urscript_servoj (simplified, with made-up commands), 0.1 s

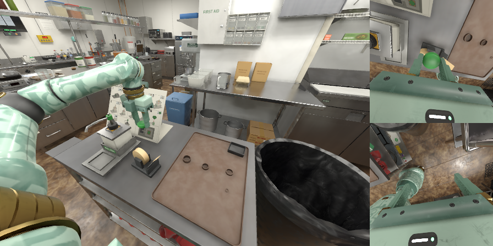R joints 19 137 -10 110 162 -93 35, 355 -446 297, 0 0 -100, 0 -100 0, 110. L joints 117 77 -92 108 144 -128 84, 427 416 211, 1 -1 -100, 12 -99 1, 40. Torso joints 293. Base. Head 31 34. Camera 160 46 497, 71 43 -56, 52 -85 0
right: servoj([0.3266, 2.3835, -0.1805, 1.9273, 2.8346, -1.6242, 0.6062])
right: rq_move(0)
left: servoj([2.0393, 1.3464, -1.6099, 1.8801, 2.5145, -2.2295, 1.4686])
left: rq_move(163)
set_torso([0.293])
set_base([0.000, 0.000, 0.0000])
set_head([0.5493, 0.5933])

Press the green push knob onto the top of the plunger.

left: servoj([2.0872, 1.3986, -1.5961, 1.7755, 2.5893, -2.3746, 1.4127])
left: rq_move(186)
set_head([0.5469, 0.5933])
